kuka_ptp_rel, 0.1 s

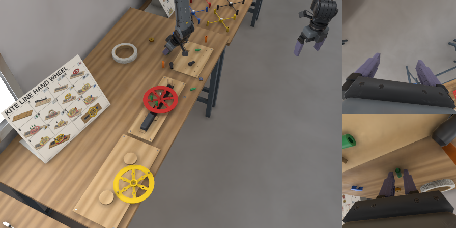R joints 17 50 -112 66 -31 -21 -99, -42 -499 823, -43 -26 -87, 53 -85 0, 25. L joints 16 -10 -31 84 0 -103 32, 463 -18 1117, 0 0 -100, 0 100 0, 94. Torso joints 742. Base. Camera 1260 -938 2097, -55 20 -81, 34 94 0

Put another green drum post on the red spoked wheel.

R: PTP_REL {A1 -0.08, A2 -0.19, A3 0.01, A4 -0.33, A5 0.03, A6 0.13, A7 -0.03}
